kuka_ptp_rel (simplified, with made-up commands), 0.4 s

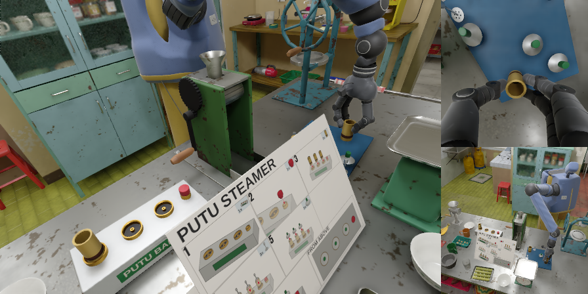R joints -47 135 16 102 -45 19 15, 727 -536 71, 1 -1 -100, -51 86 -1, 27, tips 0 -25 176, 15 25 177, -15 25 177. Torso joints 645. Base. Camera 470 -1295 529, -23 77 -59, 97 20 -11

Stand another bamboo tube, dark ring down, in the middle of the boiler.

PTP_REL {A1 1.81, A2 -0.34, A3 -0.59, A4 0.66, A5 -0.80, A6 0.56, A7 -0.37}
GRIP(12.4)
